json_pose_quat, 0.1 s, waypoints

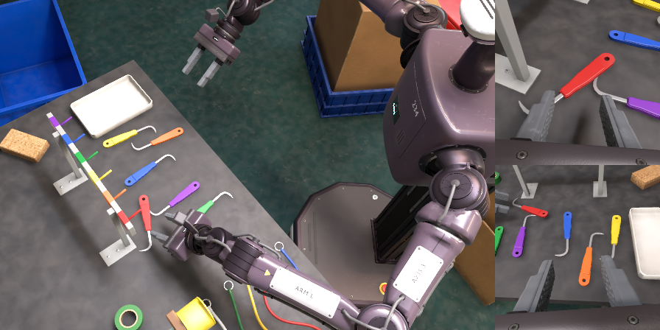R 630 -144 198, 55 61 -58, 74 -67 0, 47. L 680 213 50, 71 -41 -58, -50 -87 0, 46. Camera 528 615 1088, -4 -49 -87, -100 -4 7
{"right": {"position": [0.630, -0.144, 0.198], "rotation": [0.187, -0.813, -0.358, -0.420], "gripper": 0.047}, "left": {"position": [0.680, 0.213, 0.050], "rotation": [0.118, 0.858, -0.229, 0.445], "gripper": 0.046}}

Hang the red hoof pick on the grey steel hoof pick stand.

{"right": {"position": [0.631, -0.144, 0.198]}, "left": {"position": [0.684, 0.211, 0.050], "rotation": [0.118, 0.858, -0.229, 0.444]}}
